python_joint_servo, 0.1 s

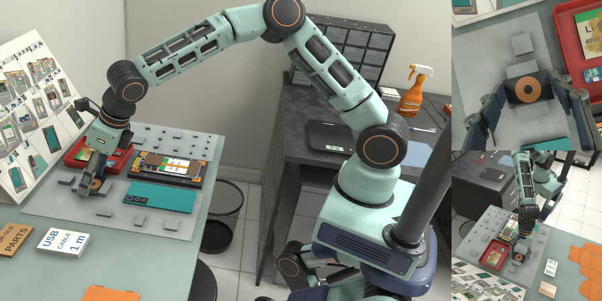R joints -2 49 45 82 -51 48 42, 615 323 856, 32 12 -94, 35 -94 0, 69. Torso joints 254. Base. Camera 52 847 1444, 33 -77 -55, -88 -46 11
arm.servo_j([-0.042, 0.857, 0.794, 1.431, -0.893, 0.844, 0.727])
arm.gripper.move(0.069)
torso.move(0.254)
base.move(0.000, 0.000, 0.000)

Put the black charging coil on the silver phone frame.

arm.servo_j([-0.041, 0.855, 0.796, 1.429, -0.891, 0.847, 0.725])
arm.gripper.move(0.062)
